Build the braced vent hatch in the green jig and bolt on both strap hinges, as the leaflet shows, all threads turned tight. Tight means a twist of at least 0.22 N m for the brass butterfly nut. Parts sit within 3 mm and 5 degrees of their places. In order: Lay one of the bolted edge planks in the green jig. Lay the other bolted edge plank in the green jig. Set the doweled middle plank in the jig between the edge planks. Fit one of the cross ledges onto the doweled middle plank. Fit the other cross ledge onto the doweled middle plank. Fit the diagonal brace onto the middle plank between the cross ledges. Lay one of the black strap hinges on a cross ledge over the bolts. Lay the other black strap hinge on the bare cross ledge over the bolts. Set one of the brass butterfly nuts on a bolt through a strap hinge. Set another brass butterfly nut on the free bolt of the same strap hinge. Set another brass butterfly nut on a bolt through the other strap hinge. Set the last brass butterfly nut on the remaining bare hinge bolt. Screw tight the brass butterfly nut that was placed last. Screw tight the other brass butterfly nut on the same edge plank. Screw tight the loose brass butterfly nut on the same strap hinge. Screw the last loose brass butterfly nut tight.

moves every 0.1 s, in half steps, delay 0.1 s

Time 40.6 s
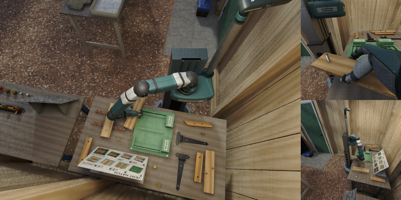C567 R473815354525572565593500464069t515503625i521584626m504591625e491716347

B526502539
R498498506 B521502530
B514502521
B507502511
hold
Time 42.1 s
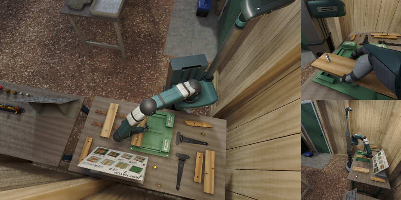C567 R482817331516573567597500477069t515503625i521584626m504591625e498716329

R513540499496496502500
R507534500
R502526501
R502514501
hold
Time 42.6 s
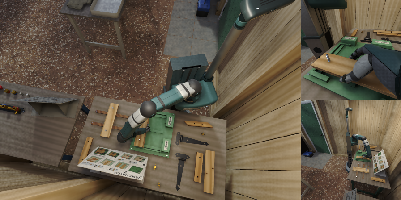C567 R484826331513574566598501479069t515503625i521584626m504591625e497720328

hold
hold
hold
R499500502
R498502503
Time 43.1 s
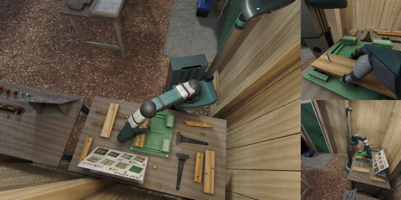C567 R484826331513574566598501479069t515503625i521584626m504591625e497720328

R499504504500502500500
R500508503
R499510502
R500510500
R500510500
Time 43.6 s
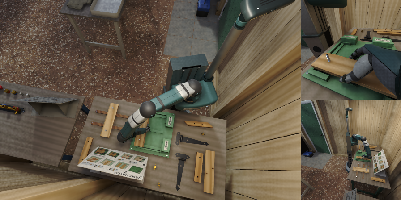C567 R484828331514574566598501478069t515503625i521584626m504591625e496722328

R500510500
R500510500
R500510500
R500508500
R500498500
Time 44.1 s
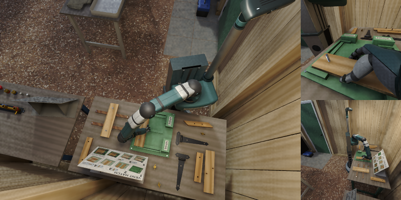C567 R484831331514574566598501478069t515503625i521584626m504591625e496725328

hold
hold
hold
Rm501486499
hold
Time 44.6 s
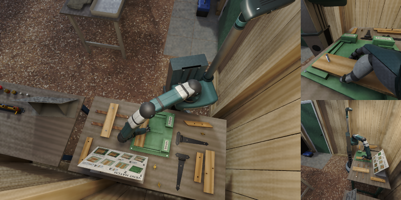C567 R484831331514574566598501478069t515503625i521584626m504591625e496725328

hold
R499498502
R497498500
R497498500
R497498500
hold
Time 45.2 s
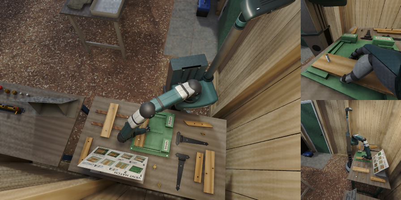C567 R483831332514574566598501478069t514504625i521584626m504592626e496725328

Rt501525499i499482498m500491500
Rt500504500i500497500m500498500
Rt500498500i500501500m500501500
R500500500t500496500i500504500m500503500
Rt500492500i500511500m500506500
Rt501492500i500513500m500506500
Rt501497499m500503499
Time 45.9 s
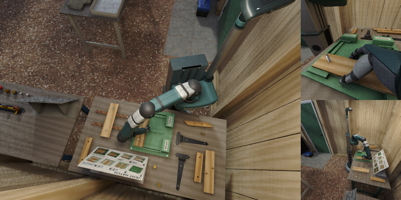C567 R483831332514574565598501478079t514499625i521590626m504596626e496725328

Ri500503499
Rm500499500
hold
R500494500
R500478500
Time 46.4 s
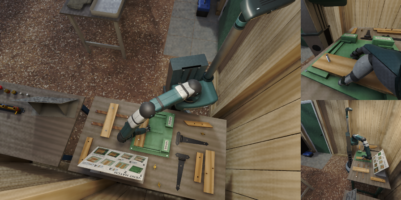C567 R483830332514574565598501478087t515496624i521598625m504599625e496724328

R500458497499500504500t500501500i500499500m500499500
R497438490501502513500
R493430480498506526500
R487432463496510542500
R487438451492514554500
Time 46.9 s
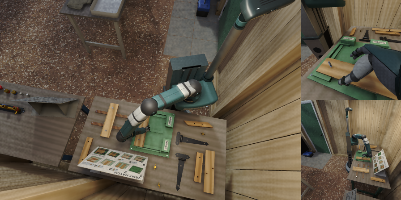C567 R482816328504577564596515475086t515497624i521597625m504598625e502704329

R487442443488518561500
R487446441483520560500
R487448441477522558500
R488448442472524554500
R490448440469526552500
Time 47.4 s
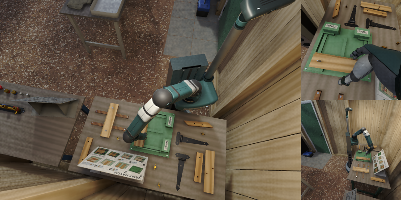C567 R478801311472580553568556453085t515497624i521597625m504598625e521678332

R492450440464526548500
R495450436460524545500
R499450434456524542500
R503450432452524539500
R504450434449522535500
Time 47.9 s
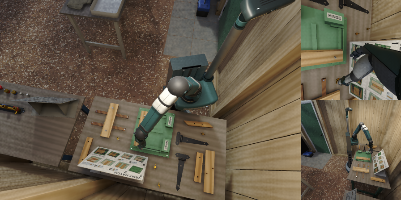C567 R476787293449579533528552419085t515497624i521597625m504598625e537664339

R505454436451518529500
R507460440452516524500
R508466449457512518500
R509472457464508515500
R508478466470506510500
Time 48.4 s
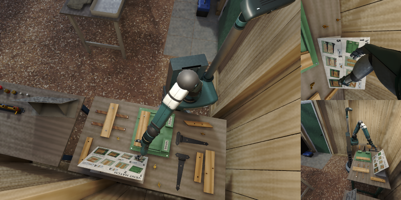C567 R477776277435575508505515401085t515497624i521597625m504598625e544661341

R506482472475504507500
R505486479481502506500
R502490487486502505500
hold
R501500498
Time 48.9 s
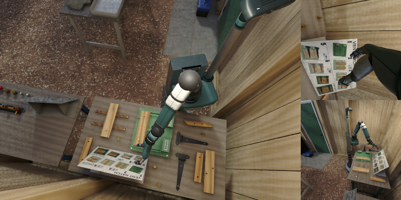C567 R478772271431572497502497400085t515497624i521597625m504598625e545661341

hold
hold
B499500501
B497500507
B492500516
B487500526
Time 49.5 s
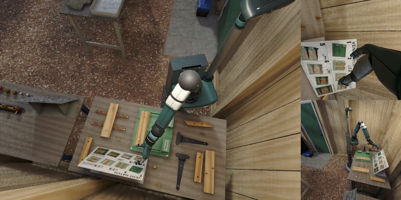C567 R478772271431572496502497400085t515497624i521597625m504598625e545661341

R502500501 B482499536
B478499545
B474499552
B471498558
B467498566
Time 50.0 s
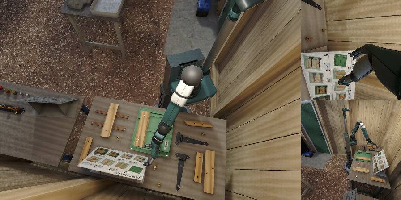C567 R495772269432572485518497402085t515497624i521597625m504598625e550661351

R502498501 B464498570
B462497575
R500500500 B461497579
R501500498500500500500 B459497580
R501500498 B458496581
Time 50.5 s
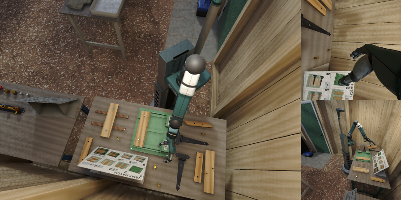C567 R524772274439572467545497411085t515497624i521597625m504598625e554661367

B458496582
B460496578
B461497575
B462497572
B464497569
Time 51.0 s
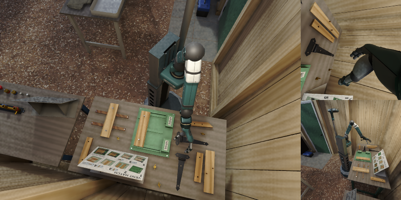C567 R553772287452572450570497428085t515497624i521597625m504598625e554661385

B467497565
B470497557
R500502497 B473498549
B477498541
B482498534
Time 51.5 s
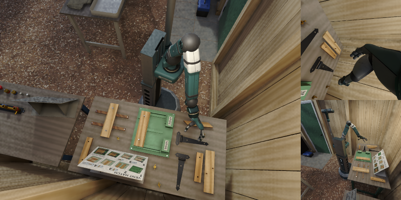C567 R571772303465572440584497446085t515497624i521597625m504598625e549661398

B487499526
B491499517
R500500497 B496499510
R498500499
hold
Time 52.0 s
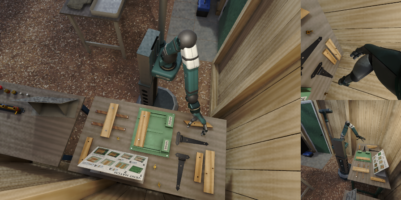C567 R575772308469572438588496452085t515497624i521597625m504598625e548661401

hold
hold
hold
hold
hold
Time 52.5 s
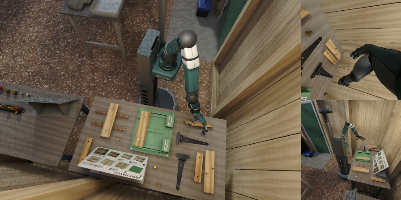C567 R576772308469572438588497452085t515497624i521597625m504598625e548661401

hold
B500500500
B498500500
B494500501
B489500501
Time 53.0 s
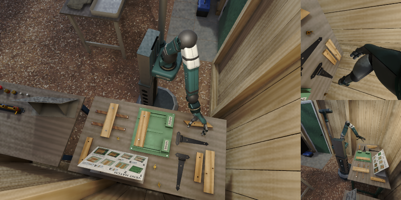C567 R576772309469572438588497453085t515497624i521597625m504598625e547661401

B484500500
B479500500
B474500500
B470500501
B465500501
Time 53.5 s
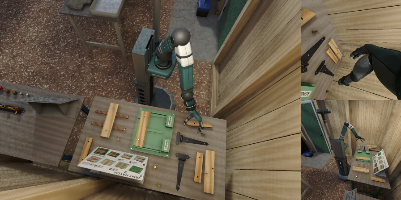C567 R568772313470572437589497454085t515497624i521597625m504598625e539661405

B460500502
B456501503
B452501505
B448501507
B444500509
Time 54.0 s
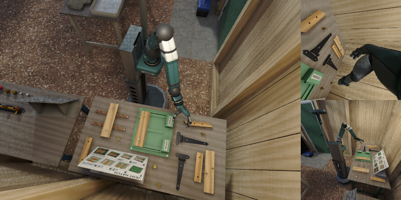C567 R549772322472572437590497456085t515497624i521597625m504598625e519661413

B442500511
B439500511
B436500511
B433500513
B431500514
